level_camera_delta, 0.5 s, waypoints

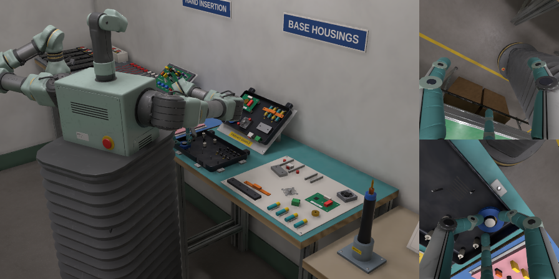R -124 901 1851, 0 100 0, -80 0 60, 40, tips 0 -20 144, 25 12 145, -34 11 148. L -608 670 1815, 0 100 0, 100 0 9, 142, tips 0 82 147, 71 -41 147, -71 -41 147. Base. Camera 1711, -1 44 90, 100 2 0

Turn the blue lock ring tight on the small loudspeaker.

R499495501501501499492t500495503i494499502m513501498 L499500500 B500500500
